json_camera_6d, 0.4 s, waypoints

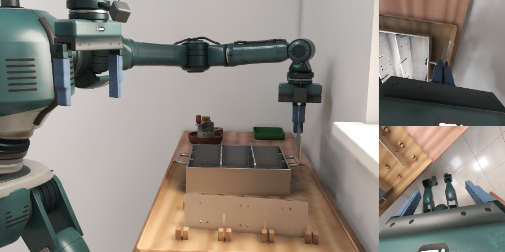R -163 -53 839, -1 98 19, -53 16 -83, 110. L 294 5 1367, 0 98 20, 99 4 -17, 3. Base. Camera 397, 0 -98 -19
{"right": {"position": [-0.163, -0.053, 0.839], "rotation": [0.845, 0.106, -0.524, -0.535, 0.156, -0.830], "gripper": 0.110}, "left": {"position": [0.294, 0.005, 1.367], "rotation": [0.171, -0.193, 0.966, 0.985, 0.036, -0.168], "gripper": 0.003}, "base": [0.000, 0.000, 0.000]}

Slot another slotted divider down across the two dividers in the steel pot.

{"right": {"position": [-0.163, -0.053, 0.839], "rotation": [0.845, 0.105, -0.524, -0.535, 0.156, -0.830], "gripper": 0.110}, "left": {"position": [0.273, -0.015, 1.358], "rotation": [0.451, -0.168, 0.877, 0.893, 0.095, -0.441], "gripper": 0.000}, "base": [0.000, 0.000, 0.000]}
